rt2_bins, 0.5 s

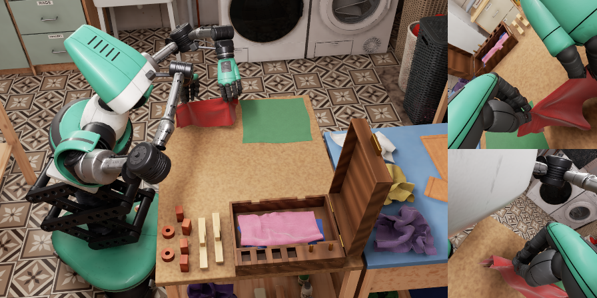R 374 111 142, 1 0 -100, -21 98 0, 0, tips 14 39 124, 21 45 124, 5 48 126, -13 47 122, -28 49 109. L 523 140 140, 10 2 -99, -21 98 0, 0, tips 15 -41 125, 21 -54 126, 4 -51 127, -13 -47 122, -28 -49 109. Base. Camera 778 -1155 1171, -15 70 -70, 98 17 -4

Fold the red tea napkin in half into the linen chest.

0 173 121 139 128 126 128 255 128 128 128 128 128 128 128 128 128 128 128 128 128 128 128 171 123 138 129 116 130 255 128 128 128 128 128 128 128 128 128 128 128 128 128 128 128 128 128 128
